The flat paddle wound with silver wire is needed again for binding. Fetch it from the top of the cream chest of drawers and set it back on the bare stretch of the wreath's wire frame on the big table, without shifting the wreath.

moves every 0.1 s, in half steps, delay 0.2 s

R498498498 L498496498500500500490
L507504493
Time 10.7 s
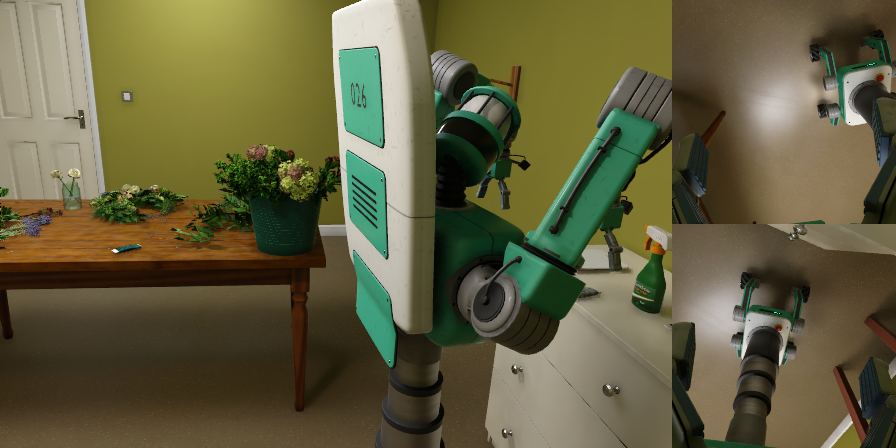C517 R649597513500600500525500403116e617509442 L618590605500600500524500403116e565501547

L523514486500498500481
L545528476e532510512
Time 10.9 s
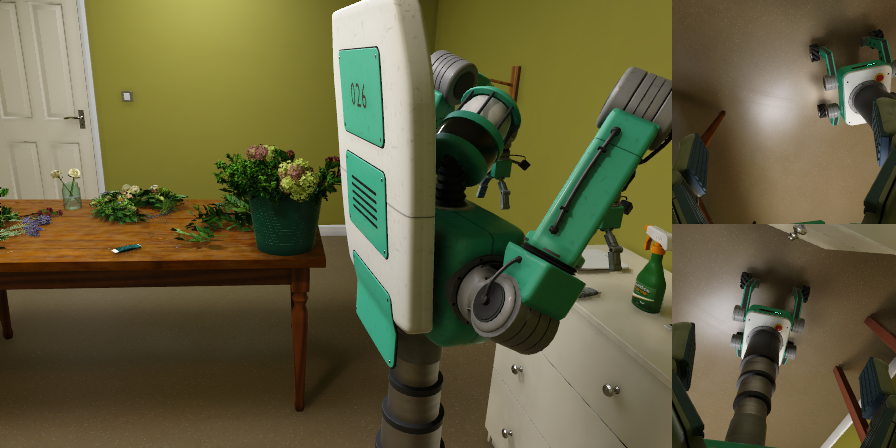C517 R649598513500600500525500403116e617509442 L618590605500600500525500403116e565501547

L563538467500496500473e538510524
L575548461500494500500e547514529
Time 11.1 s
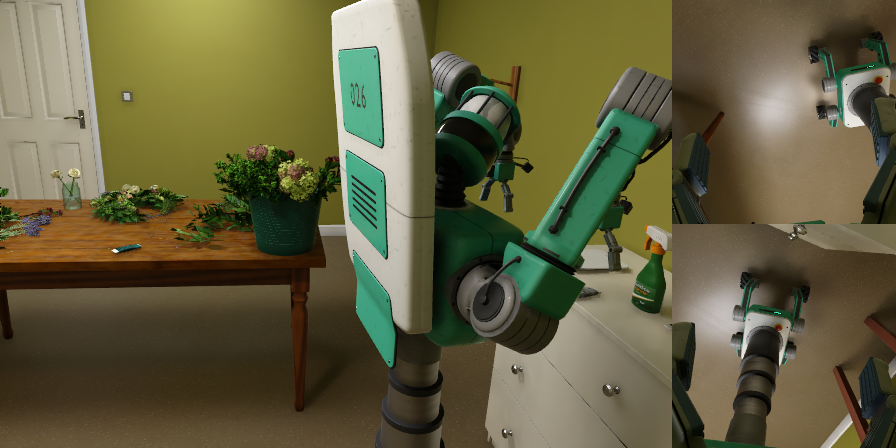C517 R649597513500600500525500403116e617509442 L621592603500600500525500403107e567502547

R498496498 L579550460500494498490e553518532
L579552458500494498500e555520535
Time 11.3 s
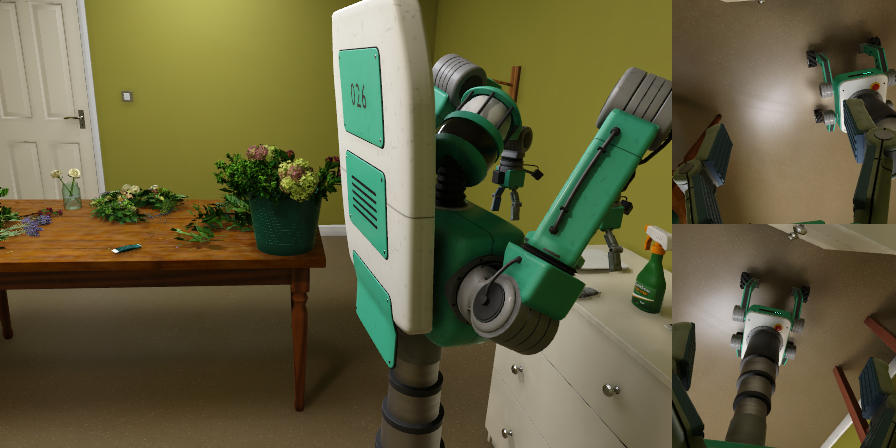C517 R649598513500600500525500403116e617509442 L629597600499600500527500404088e571503549

L579550458500494498492e560526528
L581550458500494498500e564534526
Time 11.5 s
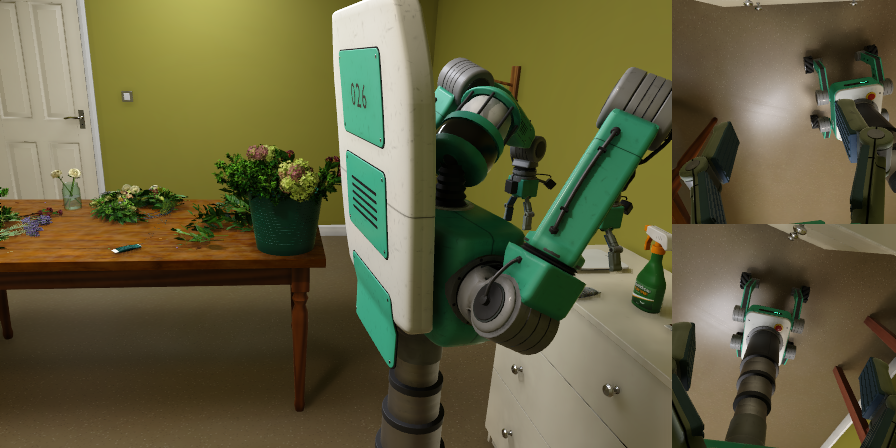C517 R649597513500600500525500403116e617509442 L637603596499600500529500404077e576505552

L581552458500494498500e565540520
L581552460500494498500e567544523
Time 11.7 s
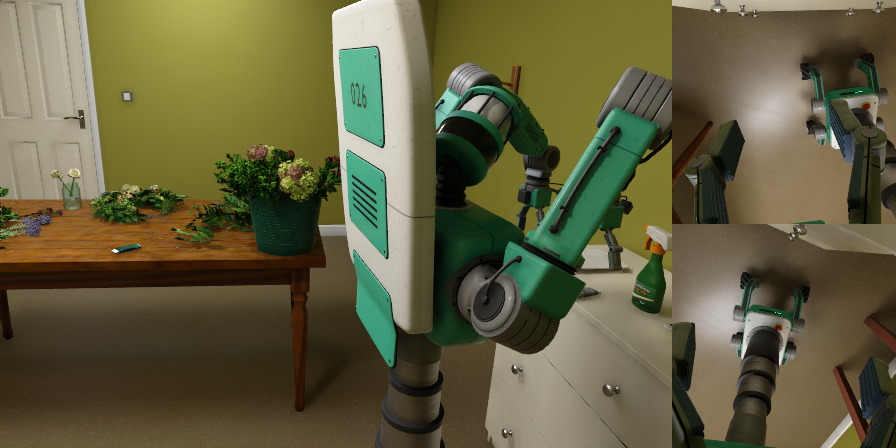C517 R649597513500600500525500403116e617509442 L646609592499600500531500405070e582507555

L579552460500494498500e566548517
L577552460e565552520
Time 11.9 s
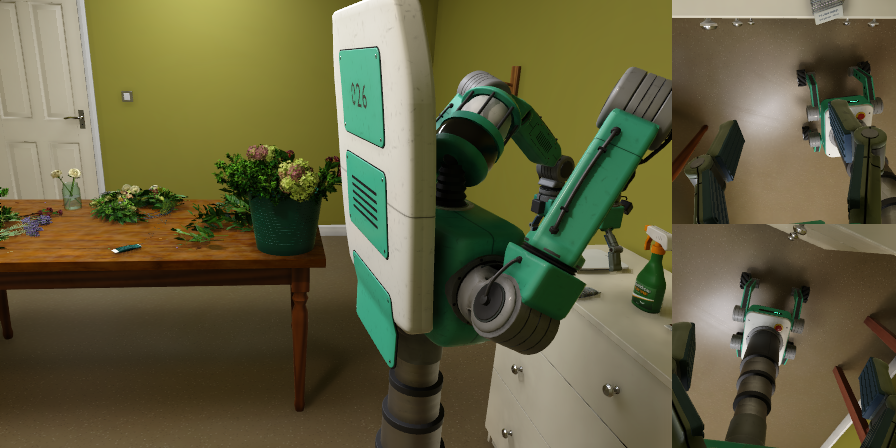C517 R649597513500600500525500403116e617509442 L654615588499600500533500406070e589511557

L575550461500498498500e562556516
L563540469500498498500e553552508
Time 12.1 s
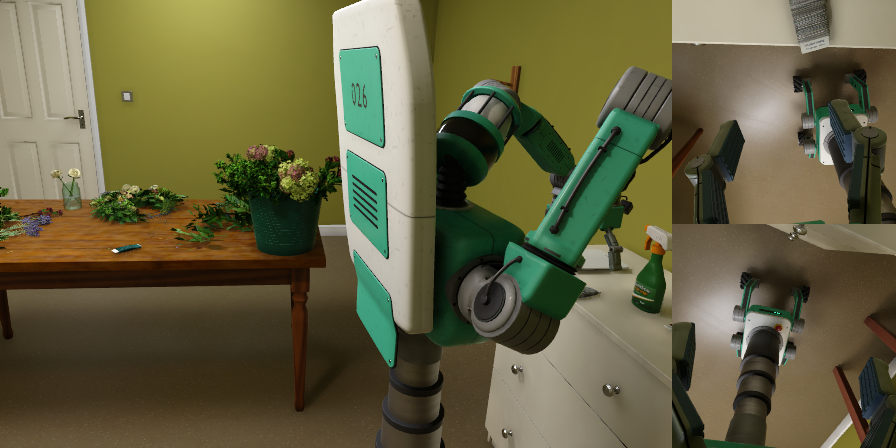C517 R649597513500600500525500403116e617509442 L663620584499600500535500406070e595516559

L547530476
L527516485
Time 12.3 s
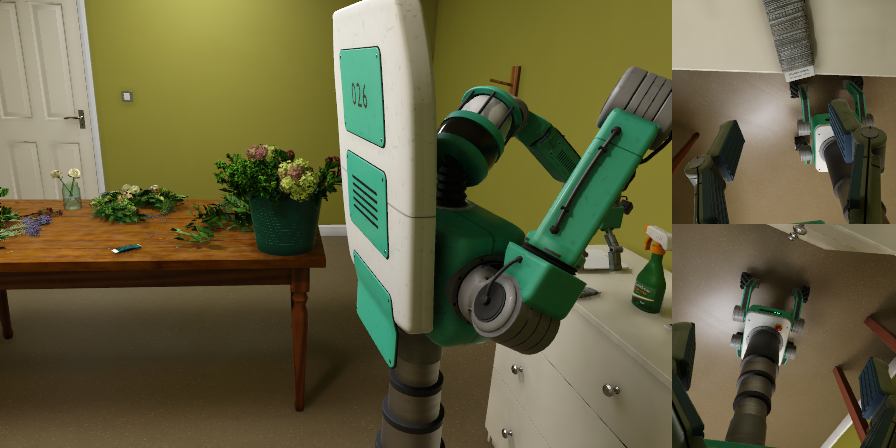C517 R649597513500600500525500403116e617509442 L671626580499600500535500407070e602522561

L510506492
hold
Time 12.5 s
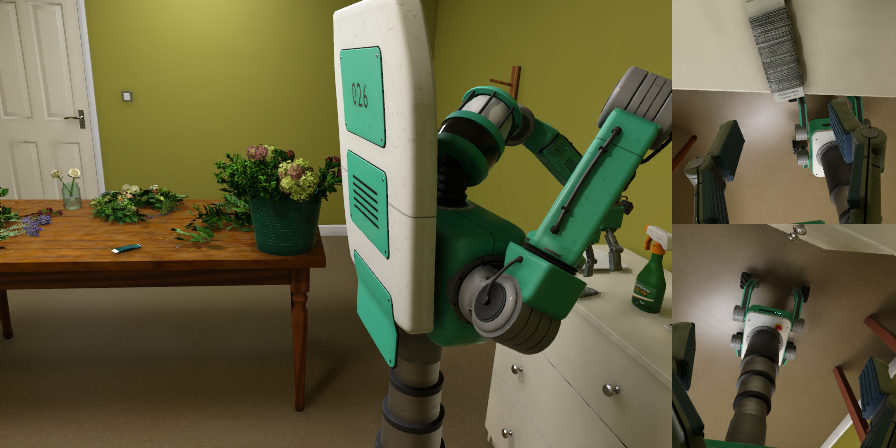C517 R649597513500600500525500403116e617509442 L675629578499600500536500407070e606526560

hold
hold
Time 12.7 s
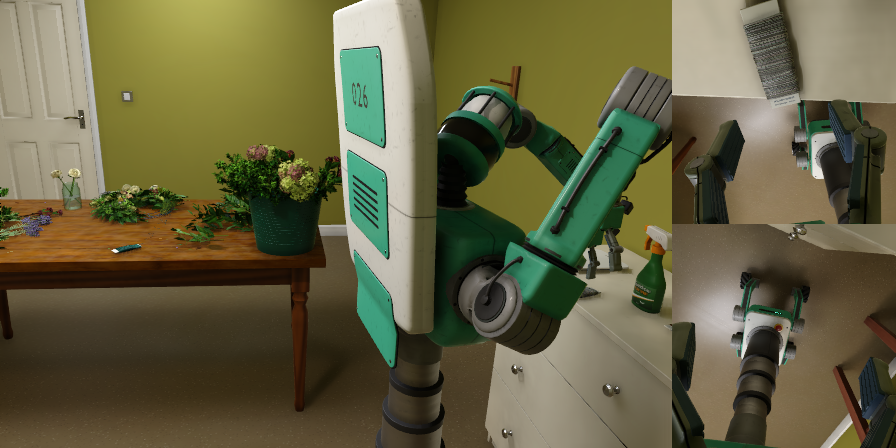C517 R649597513500600500525500403116e617509442 L676629577500600500536500407070e607527560

L498496500
hold
L496492499
hold
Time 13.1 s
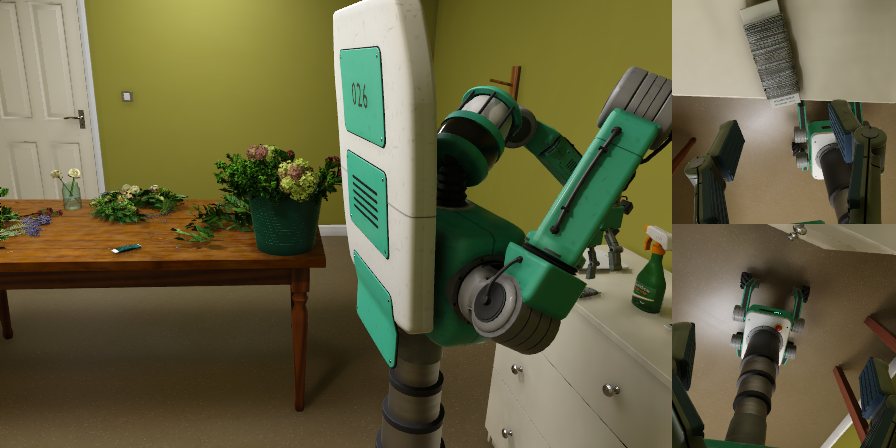C517 R649597513500600500525500403116e617509442 L676629577500600500536500407070e607527560

hold
hold
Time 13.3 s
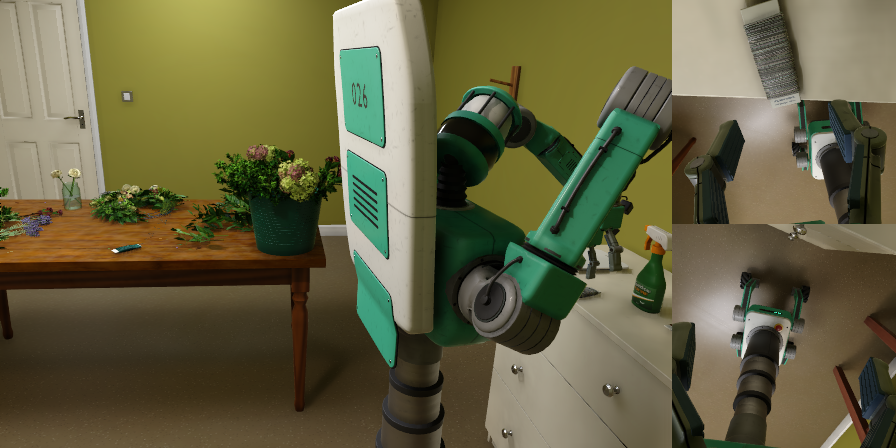C517 R649597513500600500525500403116e617509442 L676629577500600500536500407070e607527560

L509512504
L521528510500498500500
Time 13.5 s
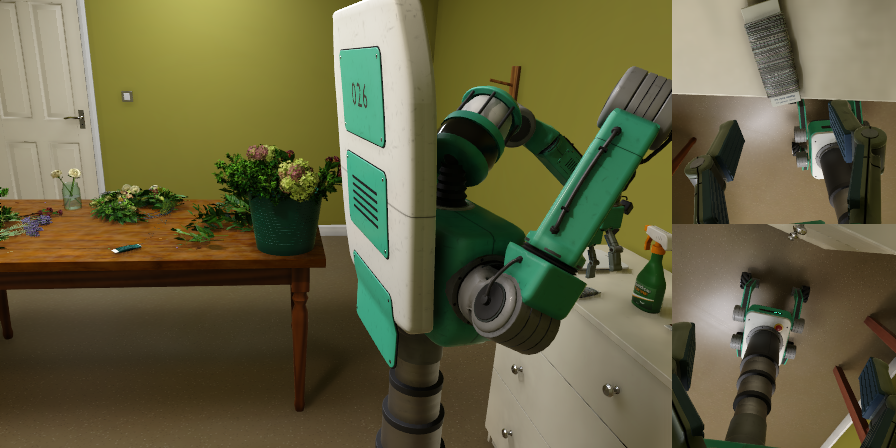C517 R649597513500600500525500403116e617509442 L676629577500600500536500407070e607527560

L530548514500496500500
L532558514500494500500
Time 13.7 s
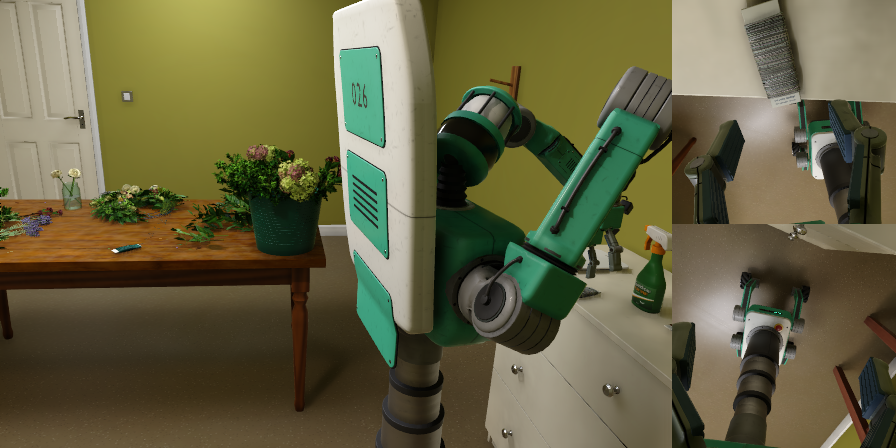C517 R649597513500600500525500403116e617509442 L676630578500600500536500407070e607528560

L525554509
L513544505
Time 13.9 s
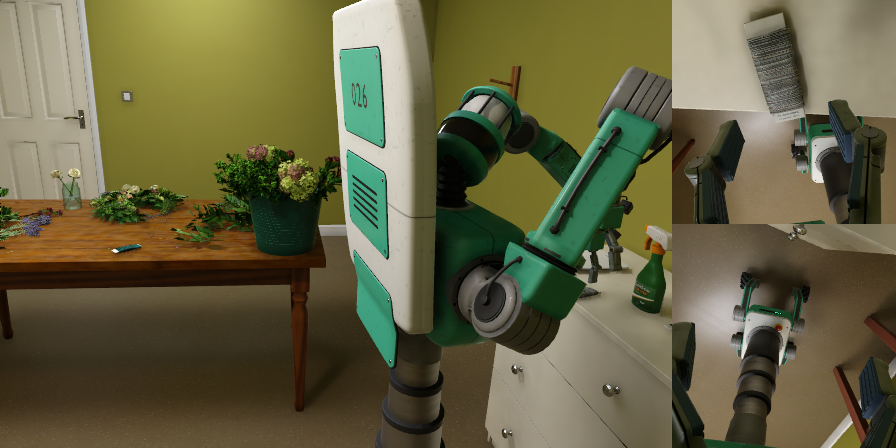C517 R649597513500600500525500403116e617509442 L680635579500600500537500407070e611532562

L506530503
L500522500
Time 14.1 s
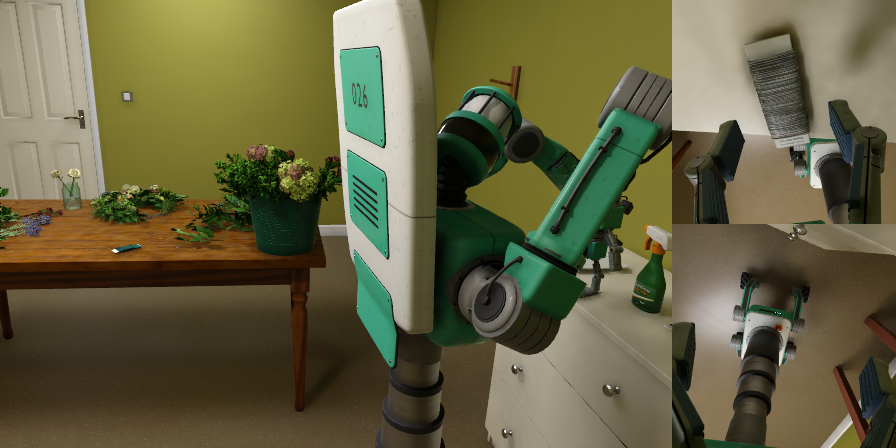C517 R649597513500600500525500403116e617509442 L683641581499600500539500408070e615538563

L498510500
L498502498
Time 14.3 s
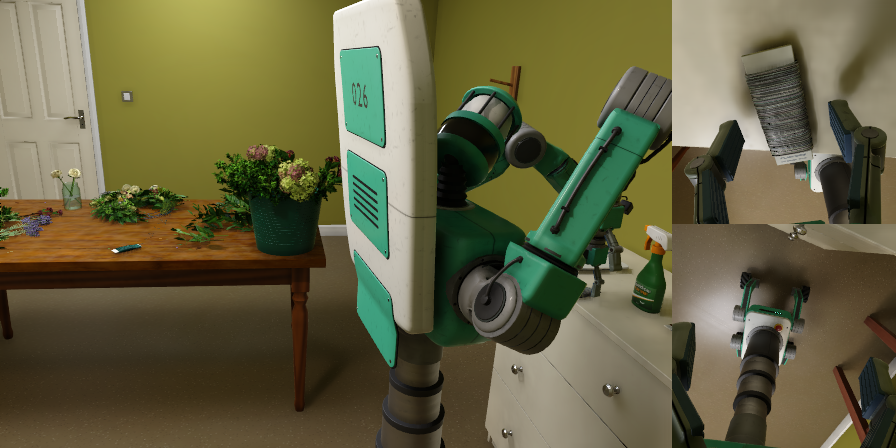C517 R649597513500600500525500403116e617509442 L684645581499600500539500408070e617540564

hold
L498496498500500500460
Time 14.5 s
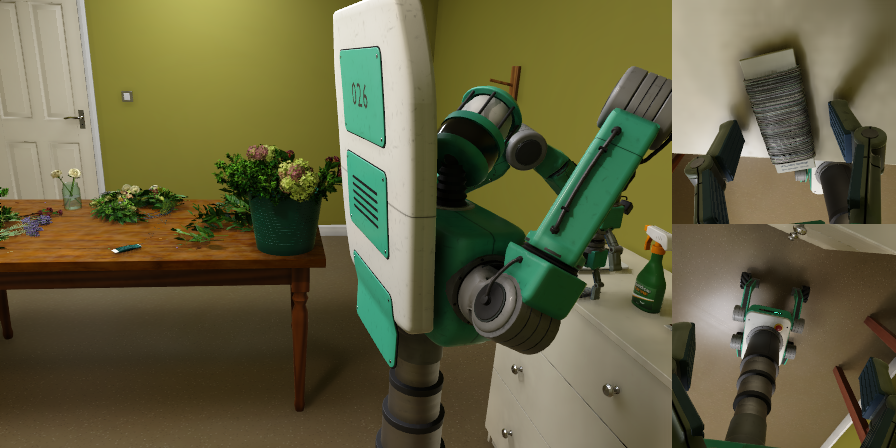C517 R649597513500600500525500403116e617509442 L684647581499600500539500408070e617541564

L498496500500500500460
L498496500500500500460
hold
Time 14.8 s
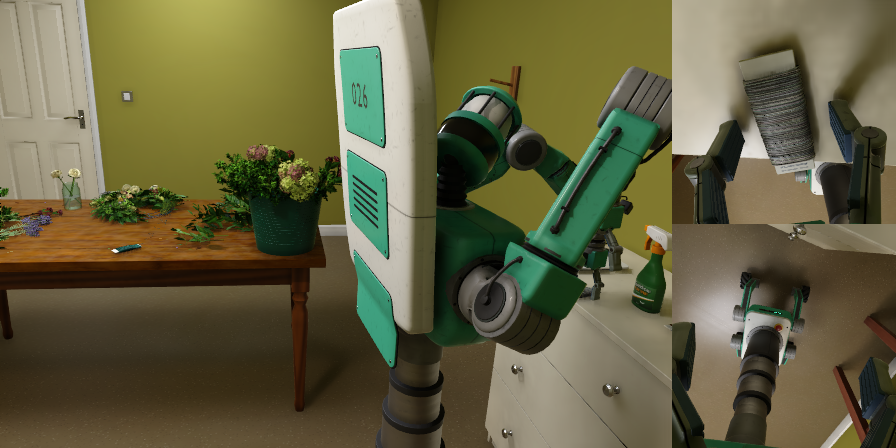C517 R649597513500600500525500403116e617509442 L684647581500600500539500408070e617542564

L496496497500500498460
L498496498500500498490
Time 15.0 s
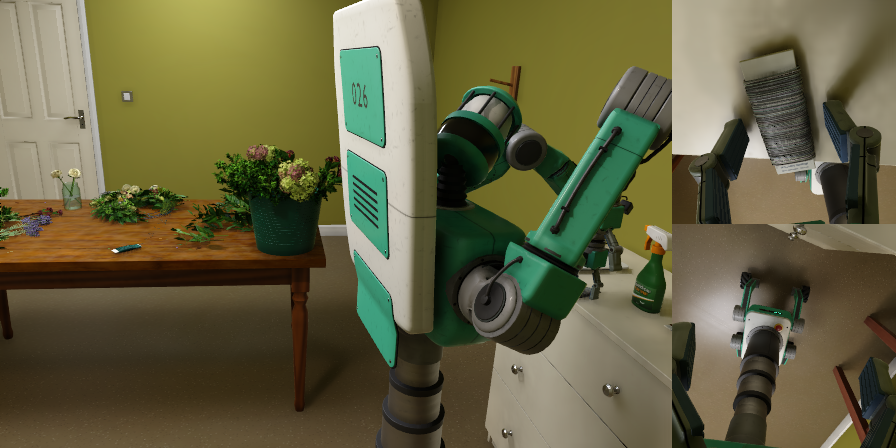C517 R649597513500600500525500403116e617509442 L684647581500600500539500408052e617542564

L498496498500500500490
L498496500500500500490
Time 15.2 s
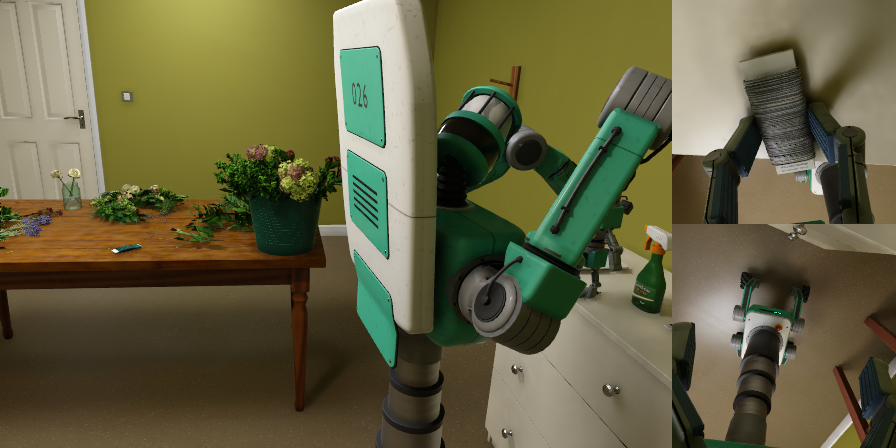C517 R649597513500600500525500403116e617509442 L684647581500600500539500408039e617541564

hold
hold
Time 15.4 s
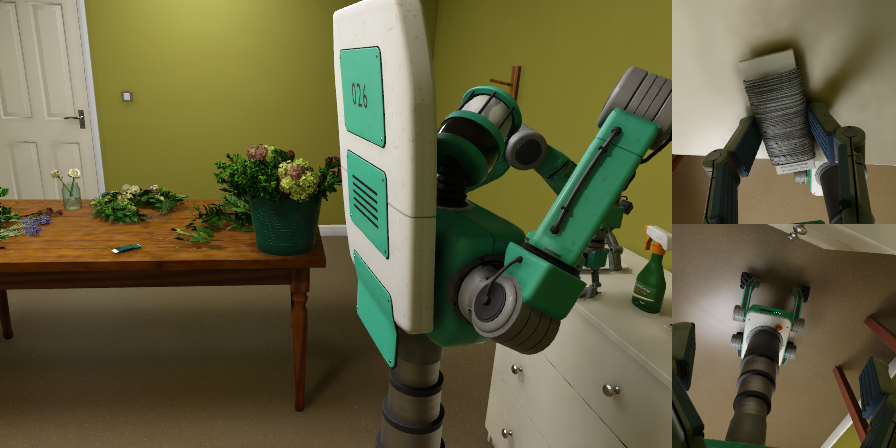C517 R649597513500600500525500403116e617509442 L684647581500600500539500408039e617541564

L498496498
hold
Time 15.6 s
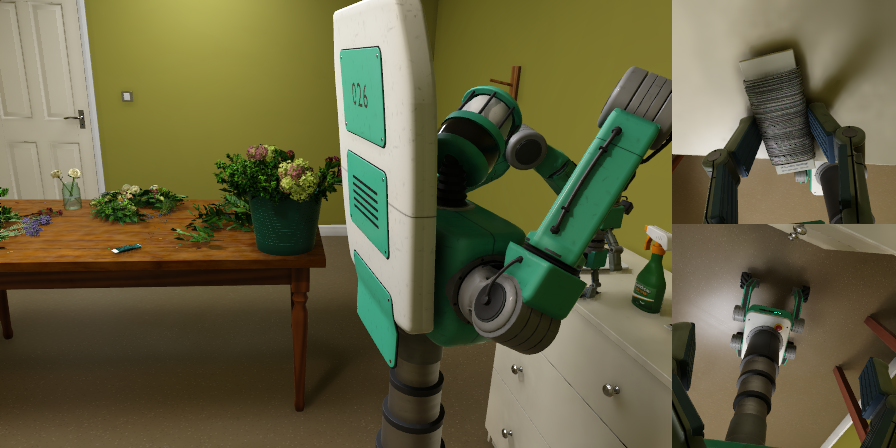C517 R649597513500600500525500403116e617509442 L684647581500600500539500408039e617541564

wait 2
L498474498
L496448499
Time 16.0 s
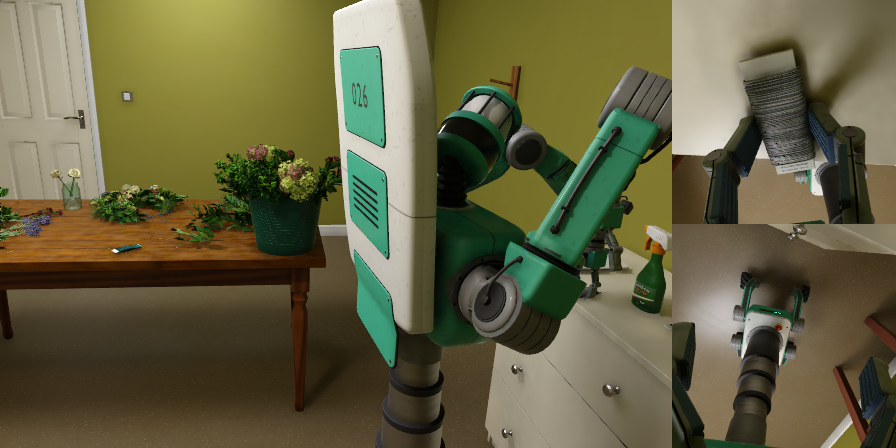C517 R649597513500600500525500403116e617509442 L684647581500600500539500408039e617541564

L487418502
L475404503500502500500
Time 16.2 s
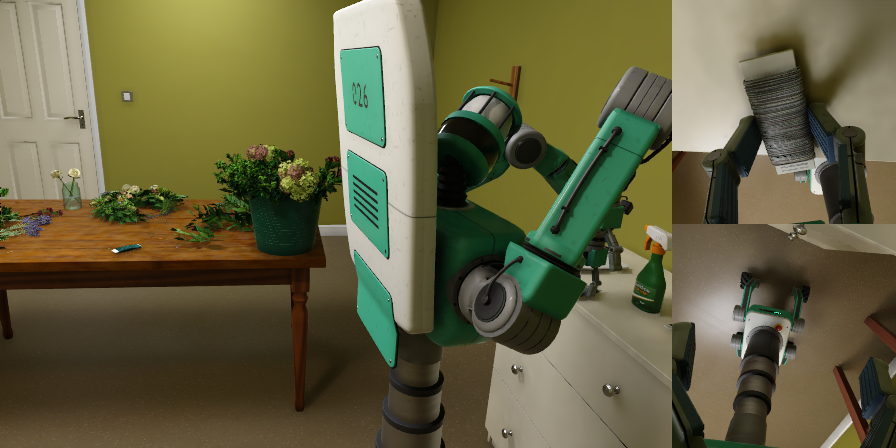C517 R649597513500600500525500403116e617509442 L684644581500600500539500408039e617540564

L449412511
L421430518500502502500
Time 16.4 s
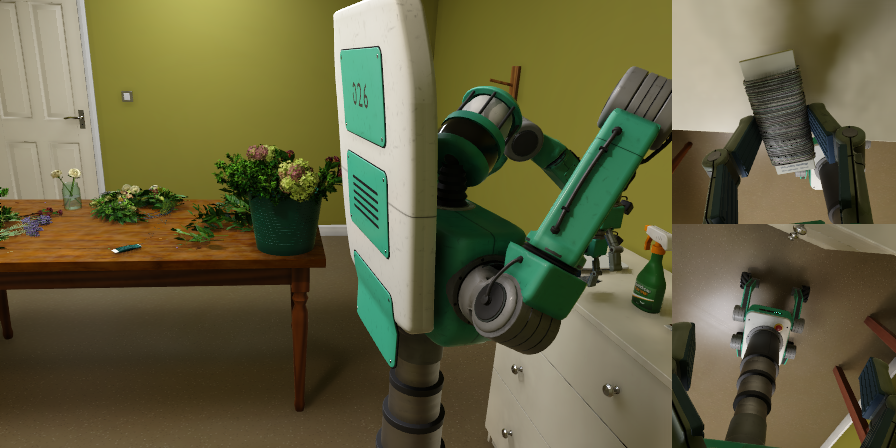C517 R649597513500600500525500403116e617509442 L682635581501600500539500408039e614536564

L405440521500502502500
L403442520500502502500
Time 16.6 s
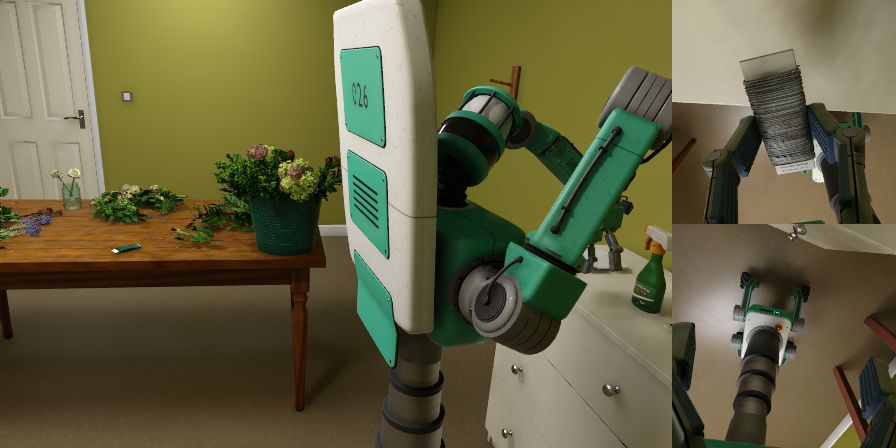C517 R649597513500600500525500403116e617509442 L676627583501600500538500407039e608528564

L405444519
L409446517502502502500
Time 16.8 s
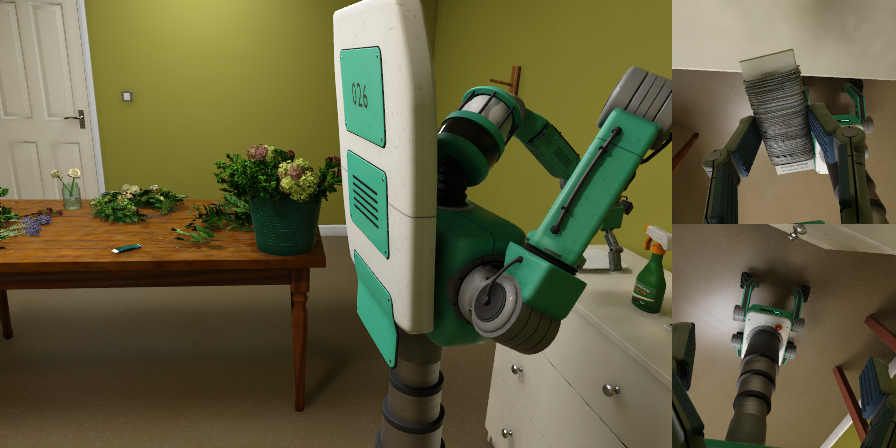C517 R649597513500600500525500403116e617509442 L666621585501600500537500407039e601520564

L426456515
L448468508500502502500e462478497
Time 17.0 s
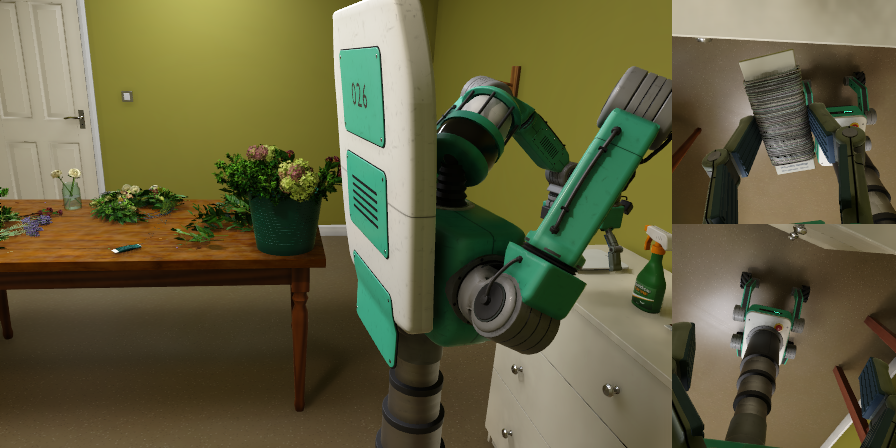C517 R649597513500600500525500403116e617509442 L657616587501600500537500407039e592514565

L473482505
hold
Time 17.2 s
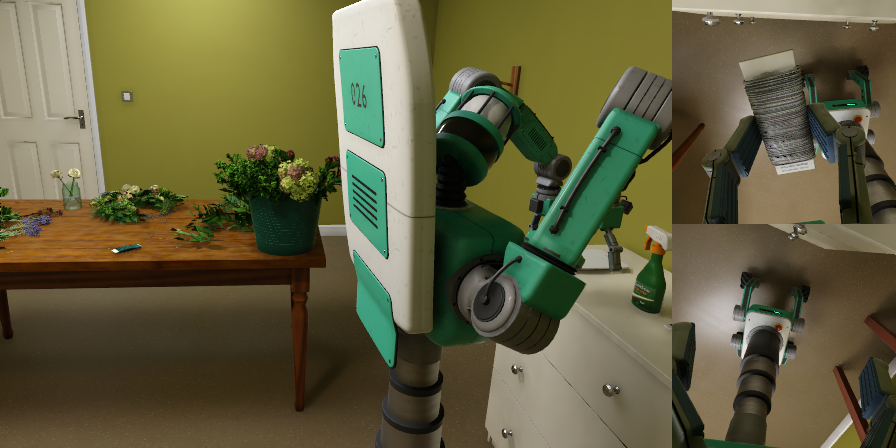C517 R649597513500600500525500403116e617509442 L650612589500600500536500407039e585509564

hold
hold
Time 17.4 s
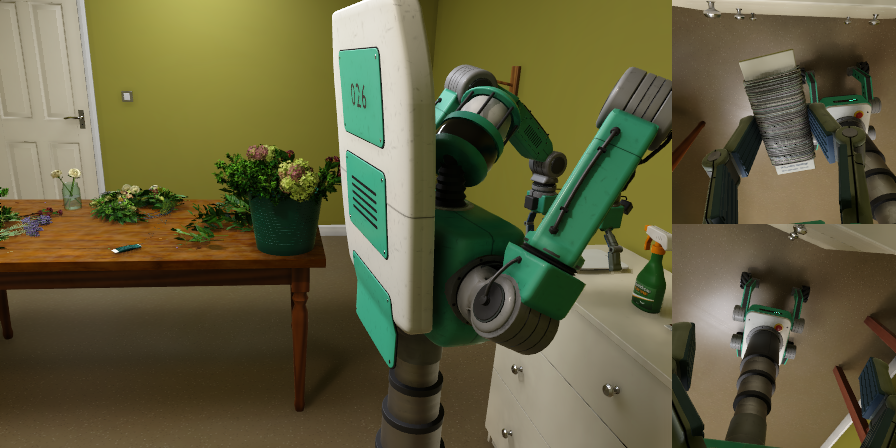C517 R649597513500600500525500403116e617509442 L647610589500600500536500407039e582507564

hold
hold
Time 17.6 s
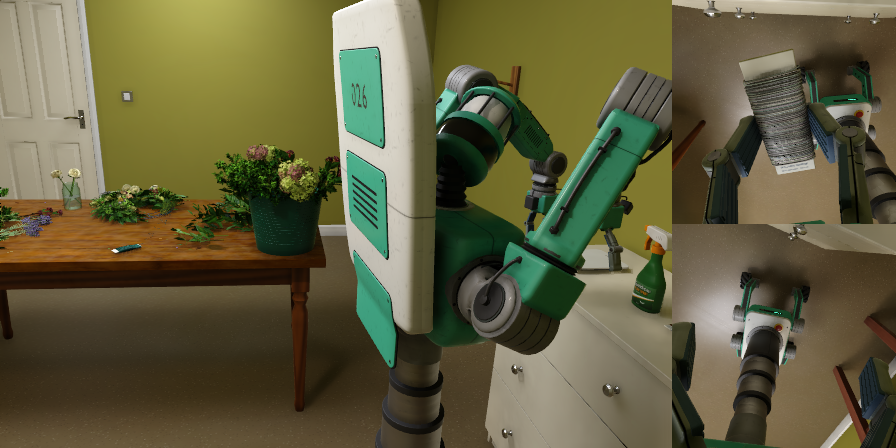C517 R649597513500600500525500403116e617509442 L648611589499600500536500407039e582507564

L499496496
hold
L499496496
hold
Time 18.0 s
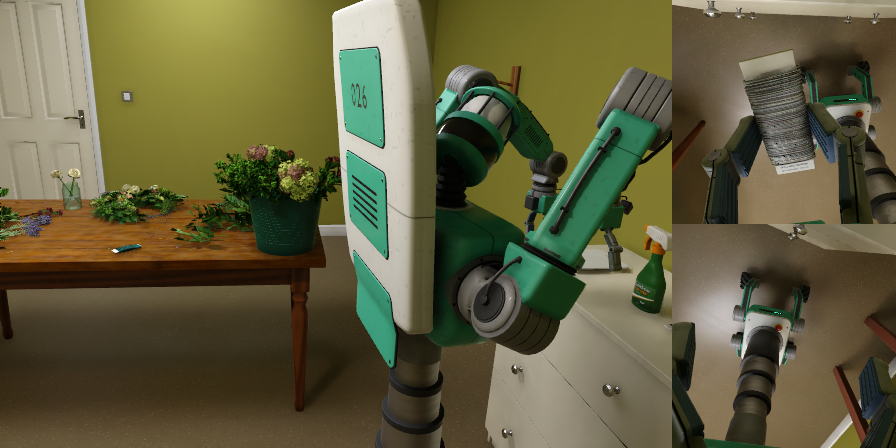C517 R649597513500600500525500403116e617509442 L648611589500600500536500407039e582507564

hold
B499501500
B496502502
B491505503
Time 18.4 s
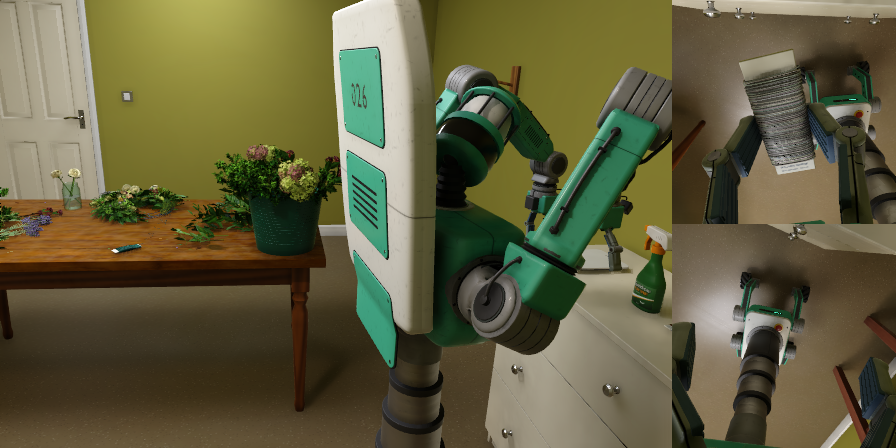C517 R649597513500600500525500403116e617509442 L648611589500600500536500407039e583507564

B485507505
L494494499500500498500 B480510507
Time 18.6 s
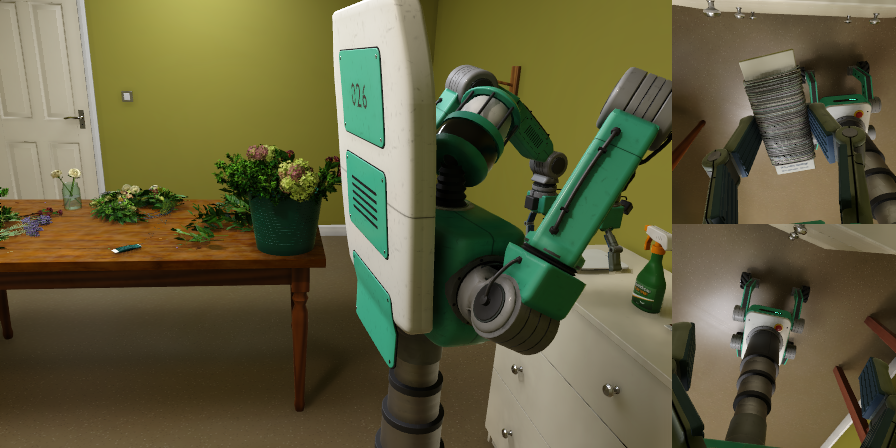C517 R648598513500600500525500403116e617509442 L647611589499600500536500407039e582507564

B475513509
L496496501 B470516511
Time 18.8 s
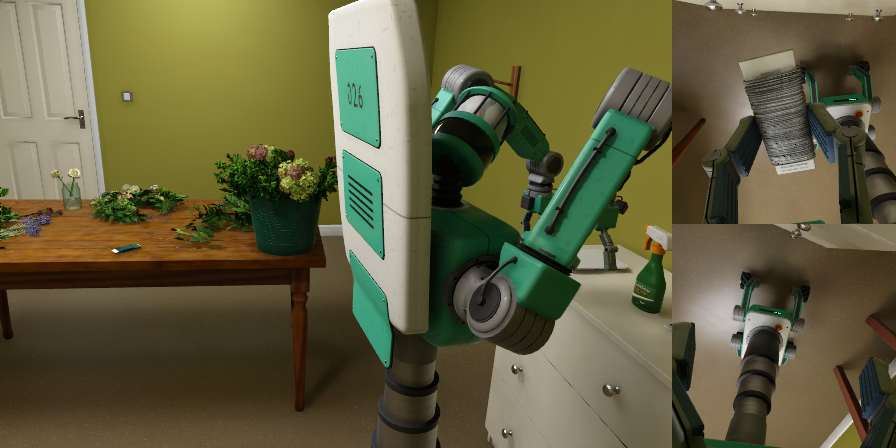C517 R645598514500600500525500403116e614509443 L644611590499600500536500407039e578507565

B465517512
B461519514
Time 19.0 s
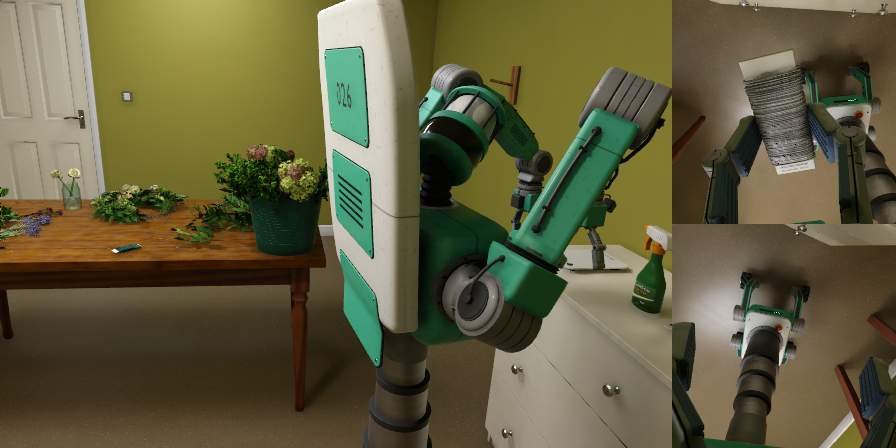C517 R639597517500600500527500404116e609509445 L637610592500600500538500407039e571507566

B456521515
B452523517
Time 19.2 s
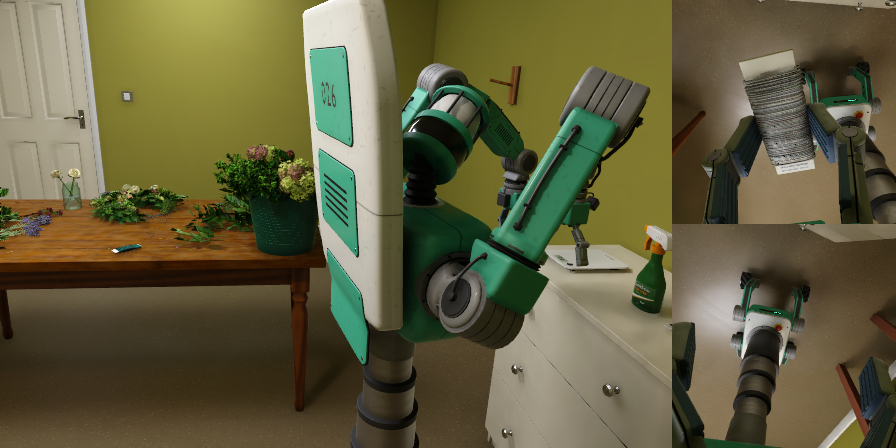C517 R631597520500600500528500404116e602509448 L627610596500600500539500408039e562507568

B449525518
B446527519
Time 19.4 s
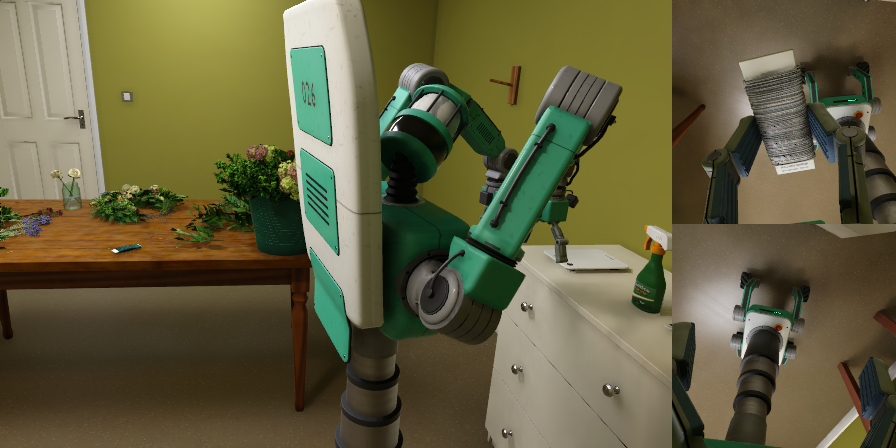C517 R621597524500600500530500405116e593509451 L615610600500600500541500409039e551507571

B442528520
B439529521
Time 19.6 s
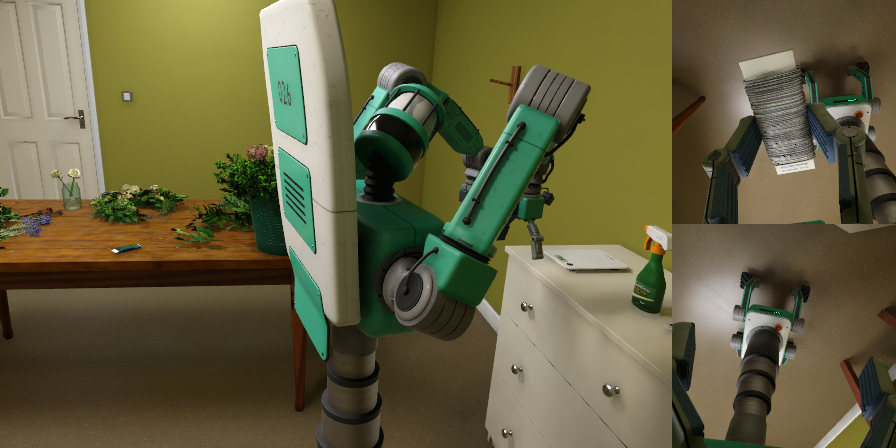C517 R608597528500600500533500406116e583509455 L601610604500600500544500410039e537507573

B437531522
B435532523
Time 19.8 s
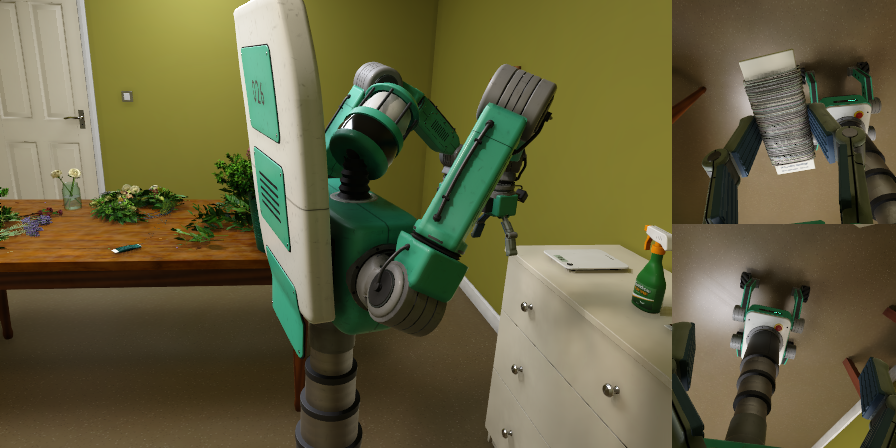C517 R594598533500600500536500407116e571509458 L585611608500600500546500411039e522507575

B433532524
B432532524
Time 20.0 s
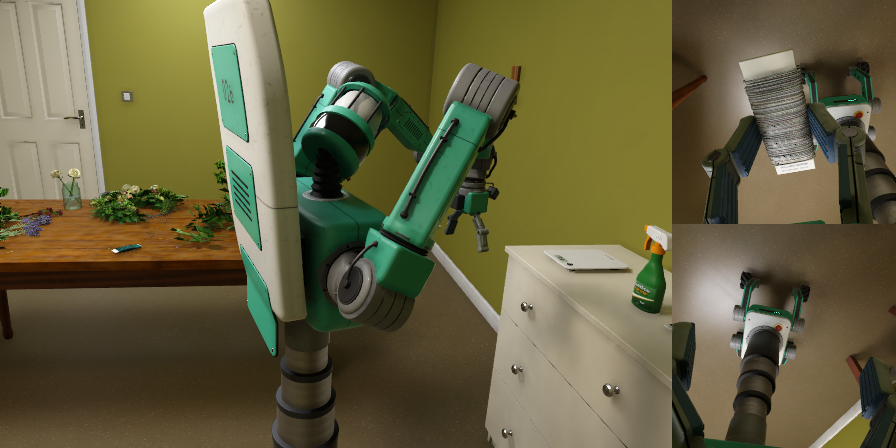C517 R579597537500600500539500408116e558509462 L566610612500600500549500413039e505507577

B432533524
B431534525
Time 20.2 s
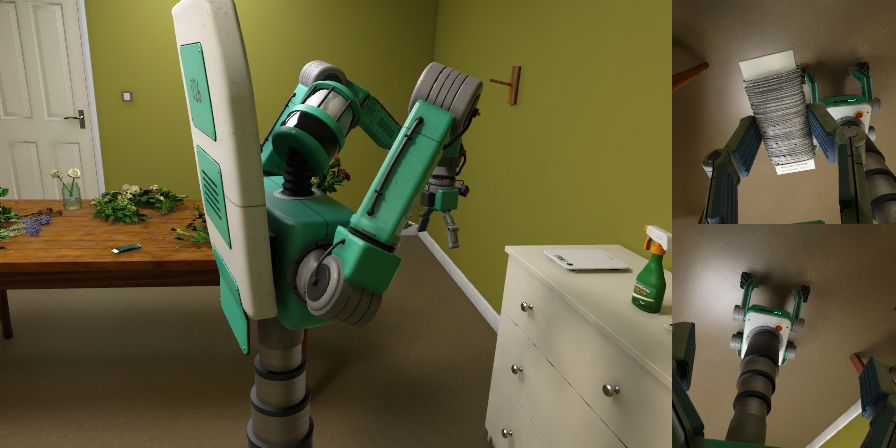C517 R562597542500600500542500409116e543509466 L547611616500600500552500415039e487507579

B431534525
B431533524
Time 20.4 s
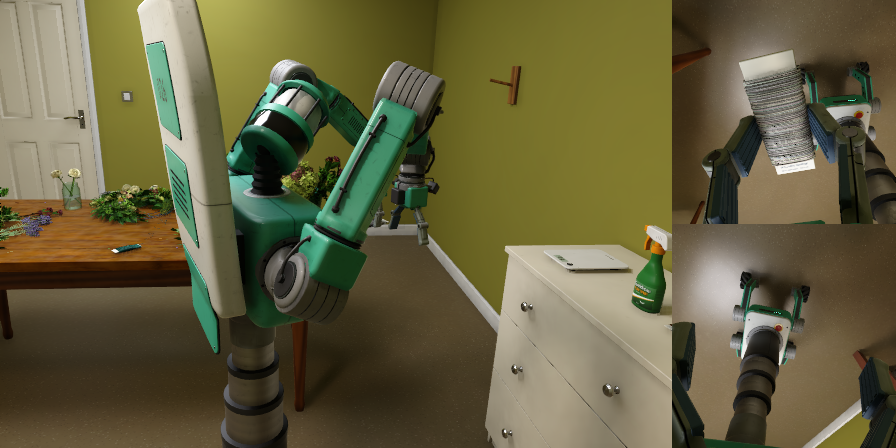C517 R544597545500600500545500411116e529509469 L527610619500600500555500416039e469507580

B432533524
B432532524
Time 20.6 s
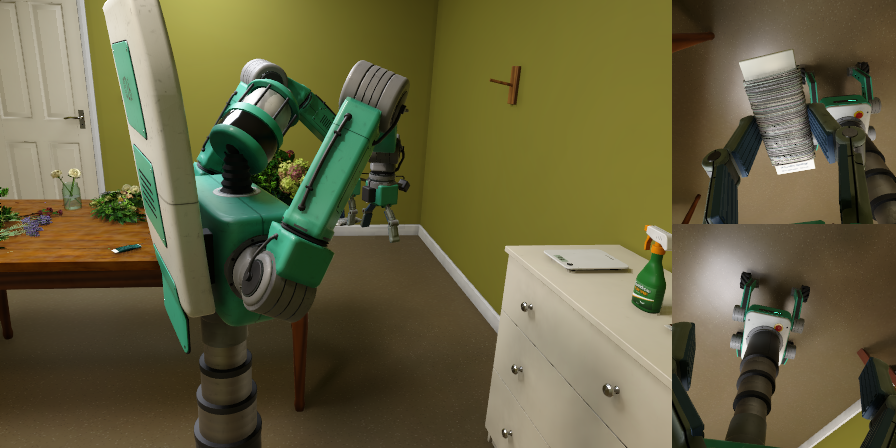C517 R527597549500600500548500412116e514509471 L506611622500600500558500418039e449507580

B434532523
B436531522
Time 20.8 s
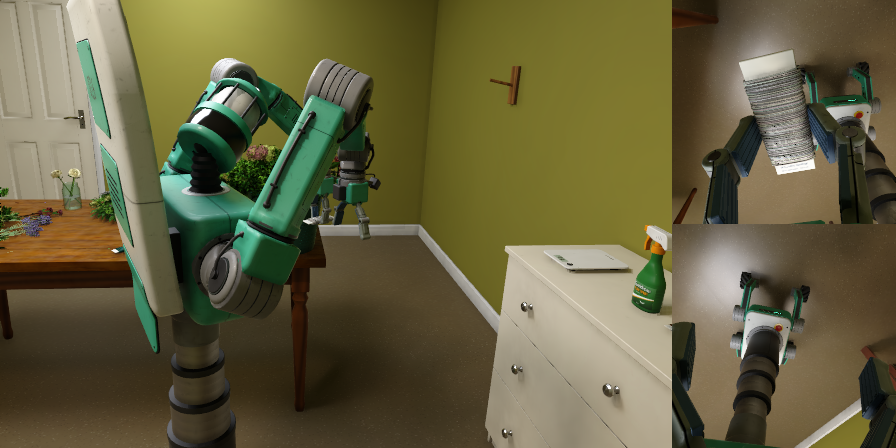C517 R509597551500600500551500414116e499509473 L486611623500600500561500421039e431507580

B439530522
B442528521
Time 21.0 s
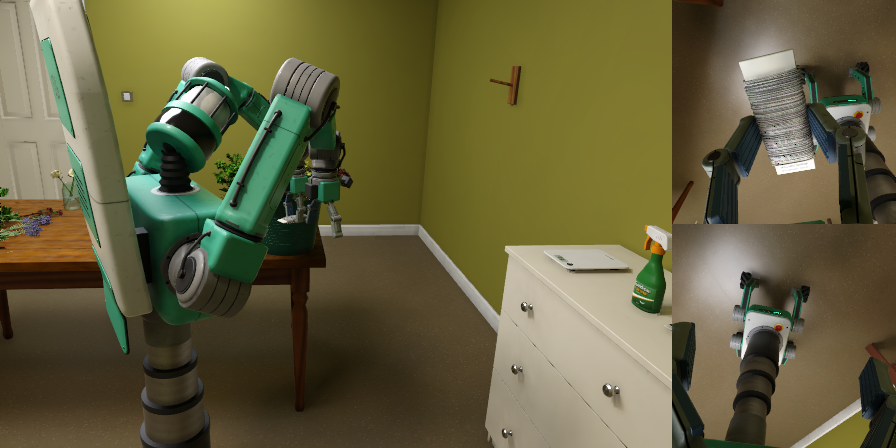C517 R492597553500600500554500416116e485509475 L467611624500600500563500423039e413507579

B444527520
B447526518
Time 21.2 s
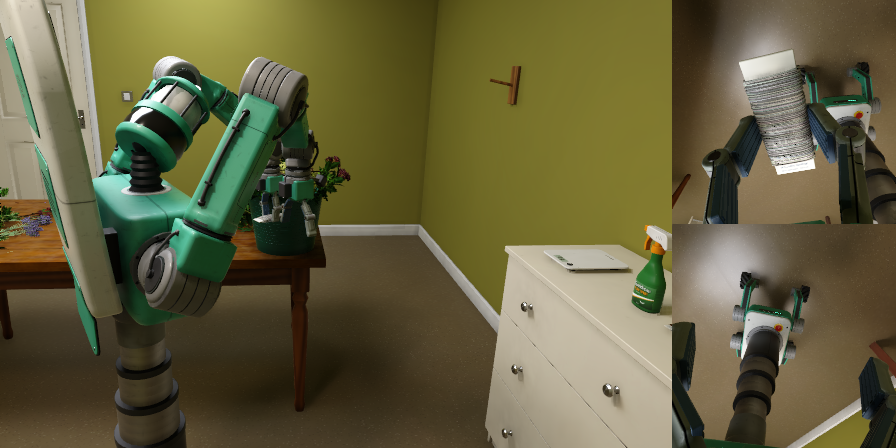C517 R476597554500600500557500418116e471509475 L448610624500600500566500425039e396507577

B451524517
B456522516
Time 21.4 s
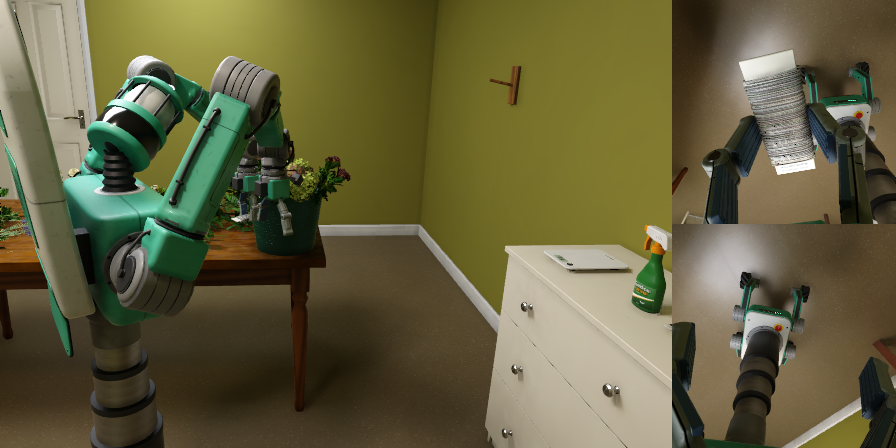C517 R461597554500600500559500419116e459509476 L432611624500600500568500427039e381507576

B460520515
B464518513
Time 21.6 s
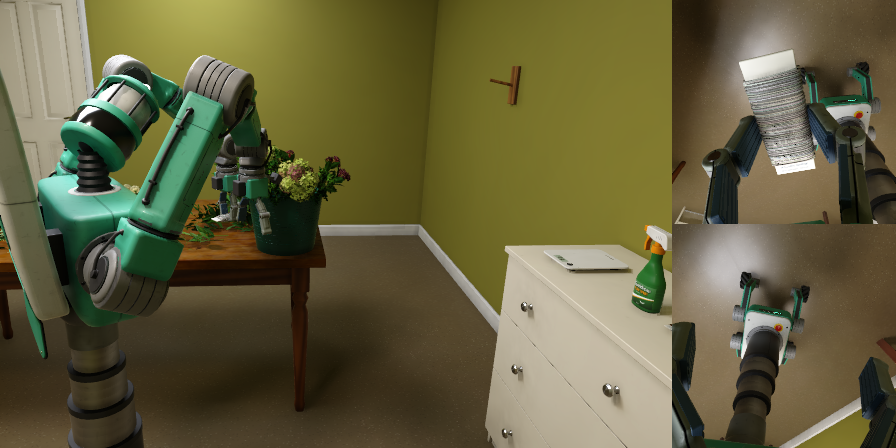C517 R448597554500600500561500421116e448509476 L417610623500600500570500428039e367507574

B468516511
B473514509
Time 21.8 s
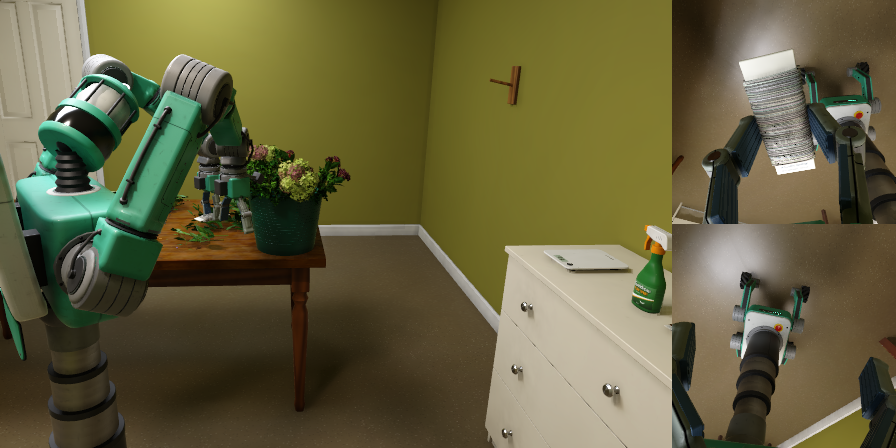C517 R437597554500600500563500422116e439509476 L404610623500600500571500430039e356507572

B478511508
B483508506
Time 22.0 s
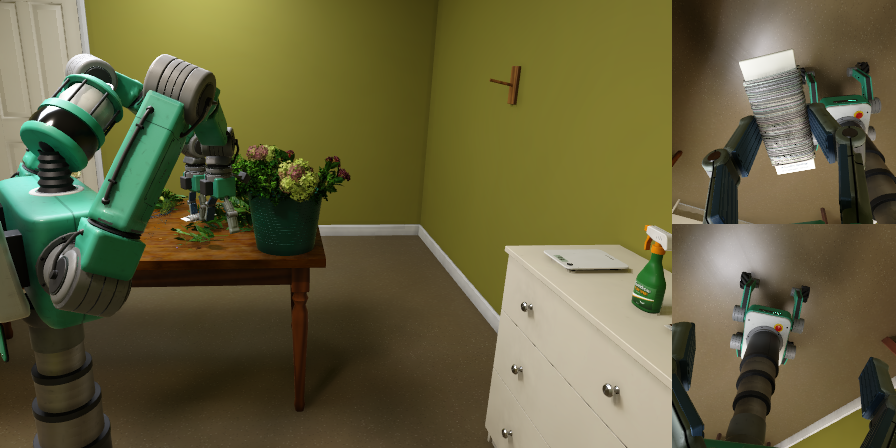C517 R429597554500600500564500423116e432509475 L395611622500600500573500431039e347507570

B488506504
B493503502
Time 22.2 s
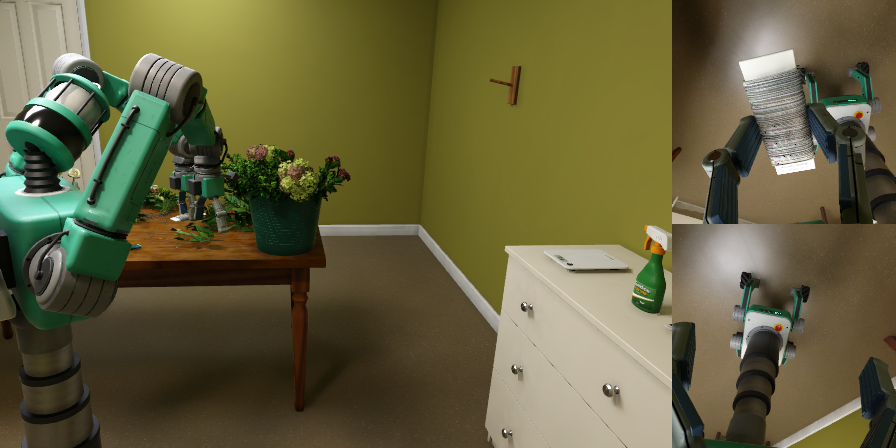C517 R422597554500600500565500424116e426509475 L388610621500600500573500432039e341507569

B498502501
B502505501
